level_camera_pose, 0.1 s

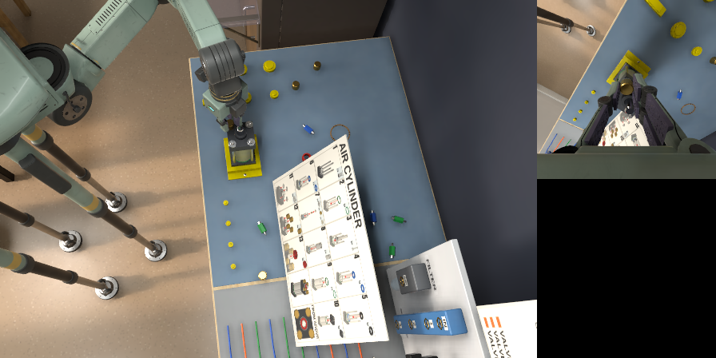R -72 938 467, 0 100 0, 70 0 71, 20. Base. Camera 1938, 2 95 33, 100 -2 0
R482734367500600500570500571020 B500500500

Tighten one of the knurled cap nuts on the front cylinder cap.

R482734367500600499571500571035
